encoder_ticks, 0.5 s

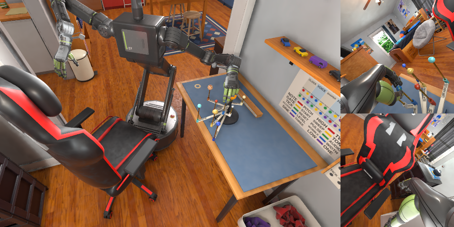R joints -1 120 8 136 83 -50 61, 379 -289 989, 0 0 -100, 100 0 0, 96, tips 15 -12 123, 21 106 124, 4 106 125, -13 107 122, -28 104 102. L joints -40 38 74 110 87 -62 -31, 275 598 907, 42 7 -90, -90 -6 -43, 11, tips 15 -32 124, 23 -57 125, 6 -60 126, -10 -43 56, -22 -42 51. Torso joints 339. Base. Camera 1065 530 1604, -64 -21 -74, -30 95 -1
2041,3417,2142,3599,2995,1477,2745,96,15,-12,123,21,106,124,4,106,125,-13,107,122,-28,104,102,1587,2480,2892,3303,3032,1347,1698,11,15,-32,124,23,-57,125,6,-60,126,-10,-43,56,-22,-42,51,339,0,0,2048

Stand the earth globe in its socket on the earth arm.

2041,3417,2142,3599,2995,1477,2745,96,15,-12,123,21,106,124,4,106,125,-13,107,122,-28,104,102,1596,2480,2873,3288,3029,1359,1683,0,14,-42,121,23,-53,124,6,-54,123,-10,-44,55,-21,-42,51,339,0,0,2048
